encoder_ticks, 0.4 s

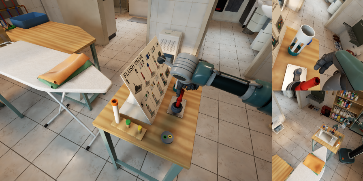R joints 81 54 -80 112 48 -102 100, 553 -245 147, 3 -1 -100, 66 -75 2, 53, tips 15 13 125, 24 81 126, 6 81 126, -10 40 64, -22 40 58. Torso joints 671. Base. Head -3 45. Camera 135 -8 576, 71 -3 -70, -5 -100 0
2964,2662,1137,3317,2589,886,3190,53,15,13,125,24,81,126,6,81,126,-10,40,64,-22,40,58,671,0,0,2048,2015,2556

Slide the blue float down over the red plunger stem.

3015,2709,1170,3261,2626,926,3119,63,15,8,124,23,86,125,6,86,126,-10,40,65,-21,39,60,669,0,0,2048,2017,2556
